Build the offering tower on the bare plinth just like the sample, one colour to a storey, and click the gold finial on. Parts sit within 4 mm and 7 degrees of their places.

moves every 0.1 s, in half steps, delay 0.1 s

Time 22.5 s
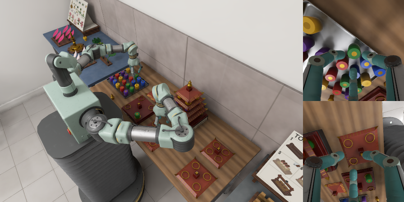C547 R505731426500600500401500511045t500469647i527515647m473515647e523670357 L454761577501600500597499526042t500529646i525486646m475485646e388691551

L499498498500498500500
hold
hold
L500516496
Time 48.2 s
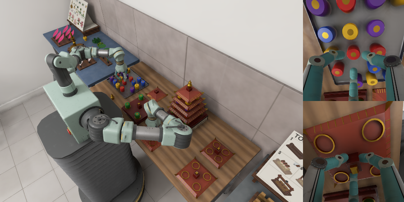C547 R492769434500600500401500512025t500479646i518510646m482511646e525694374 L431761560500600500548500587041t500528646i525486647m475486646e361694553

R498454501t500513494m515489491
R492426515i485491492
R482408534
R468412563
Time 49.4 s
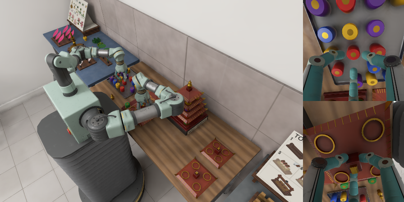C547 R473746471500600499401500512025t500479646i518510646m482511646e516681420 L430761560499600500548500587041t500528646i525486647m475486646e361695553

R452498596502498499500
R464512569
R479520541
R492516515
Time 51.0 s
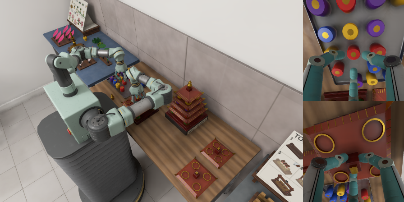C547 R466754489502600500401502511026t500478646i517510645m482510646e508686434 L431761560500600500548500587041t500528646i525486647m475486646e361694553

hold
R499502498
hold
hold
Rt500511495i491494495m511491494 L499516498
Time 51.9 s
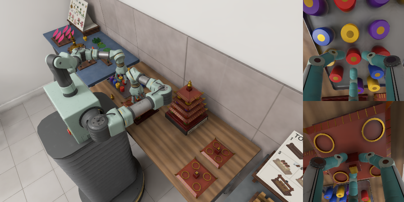C547 R465754489502600500401502511029t500476646i519510645m481510646e507687434 L430768560499600500548500588041t500528646i525486647m475486646e361698553

R498494496t500496500i503502500m496502500 L500514496t500492500i493504500m507504500
R500476496t500493500i506504501m494504501 Lt500496498i493504497m506504498
R502452492t500495500i506504501 Lt500490494i485509491m514508492
R515430476m496503500 Lt500483491i477513486m522513487
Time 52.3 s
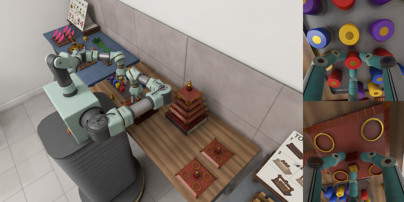C547 R465751488502600500401502511041t500469646i524513646m475513646e508684434 L430770560500600501548500587031t500523646i521489646m479488646e361699552

R529420453m498502500 Lm522513487
R548436424i502501500 Lm522512488
R563462401
R571492387
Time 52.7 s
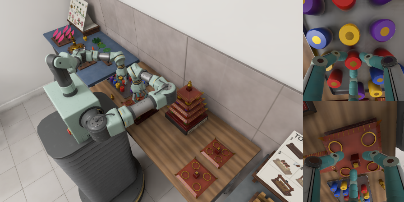C547 R473740478502600500401502511045t500469646i527515646m474515646e515677422 L430770560500600500548500587030t500522645i520489646m480489646e361699552

R574506383
R574512383
R572512384
R572512384498500501500
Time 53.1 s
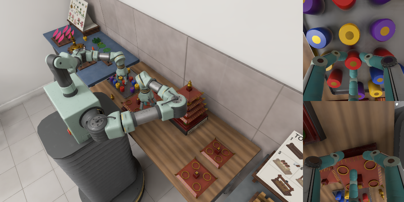C547 R486742457502600501401502511046t500469646i527515646m474515646e524677399 L430770560500600500548500587030t500522645i520489646m480488646e361699552

R573512386
R575514385
R575514385
R574512383
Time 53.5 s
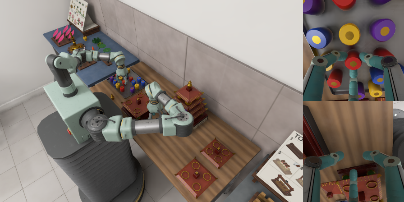C547 R499745437501600500401501511046t500469646i527515646m474515646e526678373 L430770560500600500548500587030t500522645i520489646m480488646e361699552

R572512384
R573512386500500500500
R573514386e461500376
R573512386e455500381
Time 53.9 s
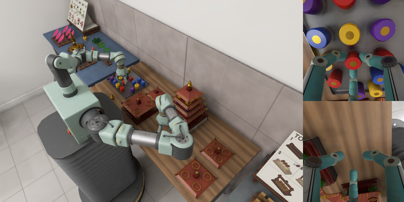C547 R513747417501600500401501511046t500469646i527515646m474515646e521678348 L430770560500600500548500587030t500522645i520489646m480488646e361699552

R573512386e450500393
R572512384e448504403
R573514386e449506414
R573512386e450506424
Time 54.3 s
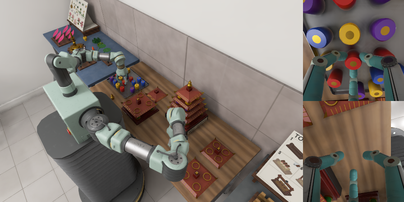C547 R526750397501600500401501511046t500469646i527515646m474515646e511679329 L430770560500600501548500587030t500522645i520489646m480488646e361699552

R573512386500500500500e453508437
R571512387e458506447
R571514387
R567516392
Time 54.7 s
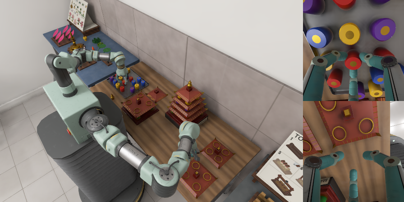C547 R539753377500600501401500511046t500469646i527515646m474515646e503680318 L431770560500600501548500587030t500522645i520489646m480488646e362699552

R561518402
R546518425
R530518450498502501500
R515510474 Li478511488m521513488
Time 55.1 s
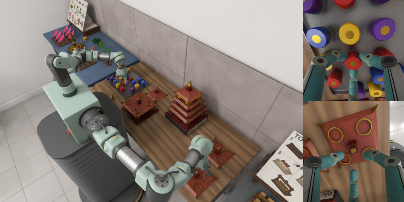C547 R549756362500600500401500511046t500469646i527515646m474515646e499681314 L431770560500600501548500587030t500522645i520489646m480488646e362699552

R506504490
hold
hold
hold
hold
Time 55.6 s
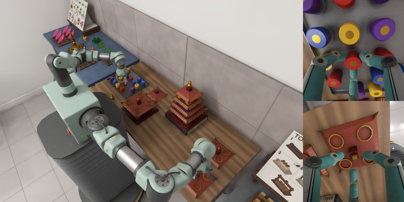C547 R550757361500600500401500512046t500469646i527515646m474515646e500681314 L431770560500600501548500587030t500522646i520489646m480489646e362699552

R496496502
R495496503 L496498502
R496496505
R496496502
hold
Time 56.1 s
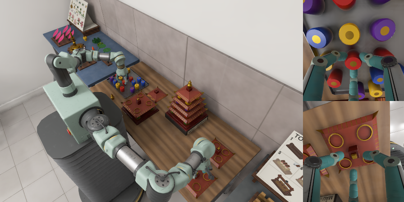C547 R549757361500600500401500512046t500469646i527515646m474515646e500681315 L430770560500600501548500587030t500522646i520489646m480489646e361699552

hold
L497478499
L498458496
L500432479
L505422454
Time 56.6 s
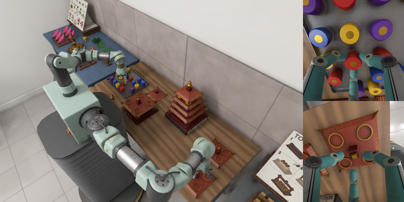C547 R549757361500600500401500512046t500469646i527515646m474515646e500681314 L430766560500600501548500588030t500522646i520489646m479489646e361696553

L509428420
L514446395
L516464378
L518472372
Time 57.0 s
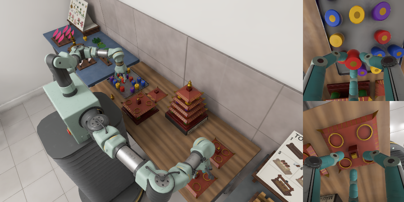C547 R549757361500600500401500512046t500469646i527515646m474515646e500681314 L433755546500600501548499587030t500522646i520489646m479489646e364693554

L521476373
L523476374
L531476375m522512487
L536476376
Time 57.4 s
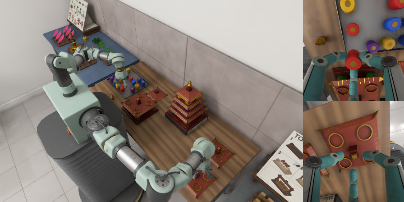C547 R549757361500600500401500512046t500469646i527515646m474515646e500681315 L437750523500600501548499587030t500522646i520489646m479489646e376694553

L541476378
L548476381
L553476383
L560478387
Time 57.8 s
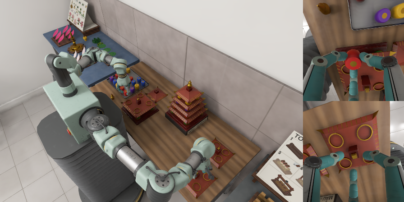C547 R550757361500600500401500512046t500469646i527515646m474515646e500681315 L445747501500600501548499588030t500522646i520489646m480489645e397696548

L562480387
L564484391
L561494397
L553508408
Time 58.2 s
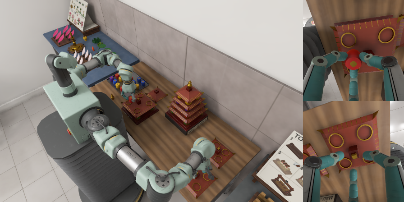C547 R550757361500600500401500512046t500469646i527515646m474515646e500681314 L457744481499600501548500587030t500522646i520489646m480489645e419696536

L536522435
L519530463
L504522486
hold
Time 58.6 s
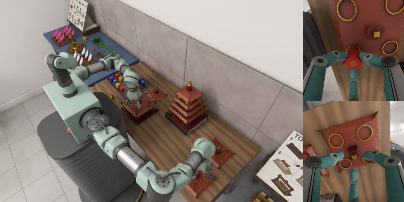C547 R550757361500600500401500512046t500469646i527515646m474515646e500681314 L463748470499600501548500588030t500522646i520489646m480489645e427699529

hold
hold
hold
L498506501
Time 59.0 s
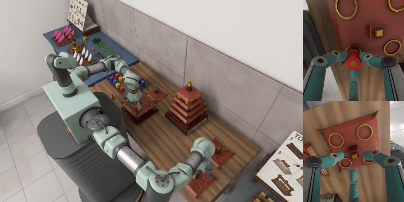C547 R549757361500600500401500512046t500469646i527515646m474515646e500681314 L463748470500600501548500587030t500522646i520489646m480489645e427699529

L498514501
L496518502i479512488
L496518500
L496514500
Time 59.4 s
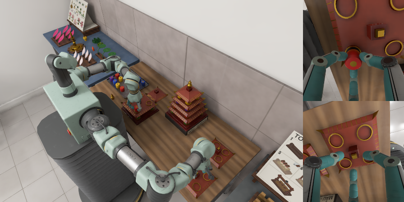C547 R549757361500600500401500512046t500469646i527515646m474515646e500681314 L463752470499600501549500587030t500522646i520489646m480489645e426701529

L497512499
L498508501
hold
hold
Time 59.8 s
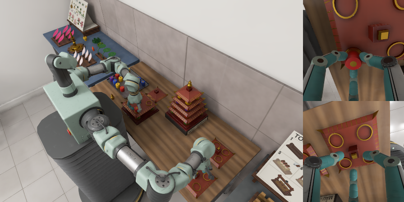C547 R549757361500600500401500512046t500469646i527515646m474515646e500681314 L463753470500600501548500587029t500522645i520489646m480489645e426703529

L498500501t500487495i483509492m517509492
Lt500496499i494503498m506503498
L497498499t500501500i501500500m499500500
L496496500t500502500i502499500m498499500
L496478500t500503500i502499500m498499500
L494458506
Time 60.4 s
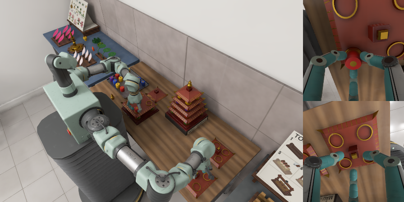C547 R550757361500600500401500512046t500469646i527515646m474515646e500681315 L463751470499600501548500587035t500525646i523488646m477487646e426702529

L485438526500502500500
L470434555500506500500t500501500i501499500
L453458586500512500500t500502500i502499500m499499500
L444488607498516501500i502498500m498499500e401484573
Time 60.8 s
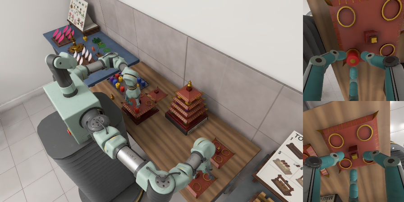C547 R550757361500600500401500512046t500469646i527515646m474515646e500681314 L460742478500600501551499586037t500527646i523487646m477487646e420694535

L438514617498518501500t500502501m498499501e384502571
L438526617500518500500
L440528616500518500500
L439530614500520500500
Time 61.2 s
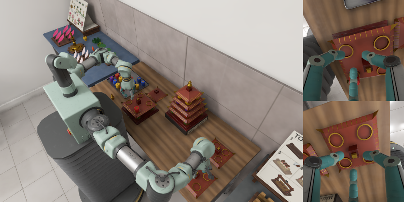C547 R549757361500600500401500512046t500469646i527515646m474515646e500681314 L449746499500600500560500580042t500529647i525486646m475486647e399694547

L440530616500520500500
L438530617502518499500
L438530617502518499500
L439532614500518500500
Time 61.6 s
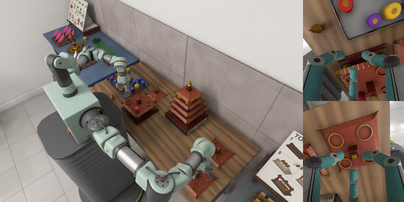C547 R549757361500600500401500512046t500469646i527515646m474515646e500681314 L438752520500600500569500572042t500529647i525486646m475486647e376693553

L445534609500518500500
L448536598501516502500
L460534574503512501500
L473530546502508499500
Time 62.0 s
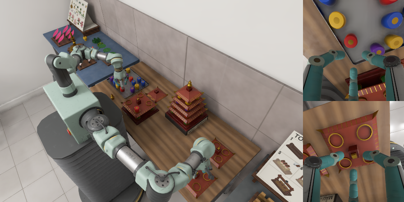C547 R549757361500600500401500512046t500469646i527515646m474515646e500681314 L429758537499600500576501565042t500529647i525486646m475486647e362693554

L487518523
hold
hold
hold
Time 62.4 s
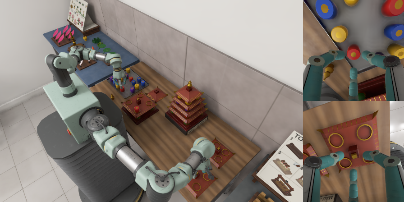C547 R549757361500600500401500512046t500469646i527515646m474515646e500681314 L428761540500600500577500563042t500529647i525486646m475486647e359693553

L499518498
L497536499
L497548499
L498542501t500495500i497502501m504502500
L497528499t500489500i491505501m510505500
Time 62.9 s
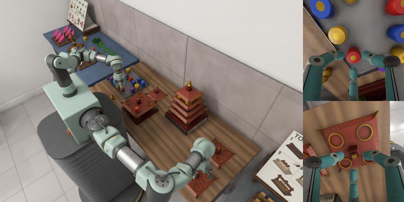C547 R549757361500600500401500512046t500469646i527515646m474515646e500681314 L428767540500600500577500563042t500529647i525486646m475486647e360697553

L497514499t500494500i493504501m507504500
Lt500494498i493504497m508504497
Lt500489494i485509491m516509491
Lt500481490i476513485m524514485
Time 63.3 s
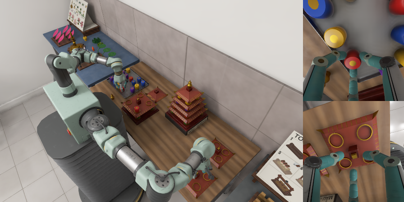C547 R549757361500600500401500512046t500469646i527515646m474515646e500681314 L428770540500600500577500563032t500523647i522488647m479488647e360698553

Li476513486
hold
L497496499
L497480499
L499460498
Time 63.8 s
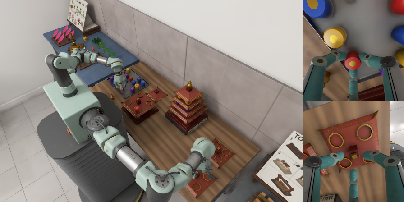C547 R549757361500600500401500512046t500469646i527515646m474515646e500681314 L428770540500600500577500563030t500522646i521488646m480489646e360698553

L507430492
L517414482500502500500
L540414460
L560430438
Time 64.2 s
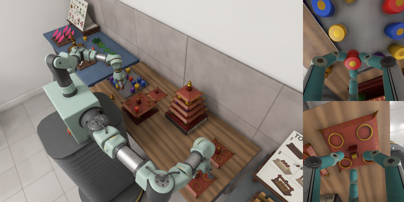C547 R549757361500600500401500512046t500469646i527515646m474515646e500681314 L430758538500600501578500563029t500522646i521488646m480489646e363692554

L578450422
L584464416
L585472414500502500500
L585474414
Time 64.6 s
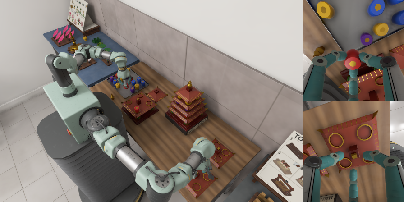C547 R550757361500600500401500512046t500469646i527515646m474515646e500681314 L444750525500600501578500563029t500522646i521488646m480489646e382690553

L585476414500502500500
L585476414
L585476414500502500500
L585476414
